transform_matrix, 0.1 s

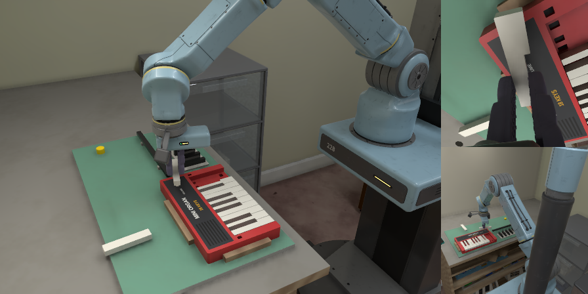R 645 -19 81, 0 0 -100, -96 27 0, 12. Base. Camera 855 626 514, -39 -78 -49, -90 44 0
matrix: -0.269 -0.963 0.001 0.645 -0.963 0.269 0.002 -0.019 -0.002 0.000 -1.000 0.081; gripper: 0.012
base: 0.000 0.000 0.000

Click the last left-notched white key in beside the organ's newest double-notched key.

matrix: -0.696 -0.718 -0.011 0.616 -0.718 0.696 0.000 -0.019 0.007 0.008 -1.000 0.082; gripper: 0.000
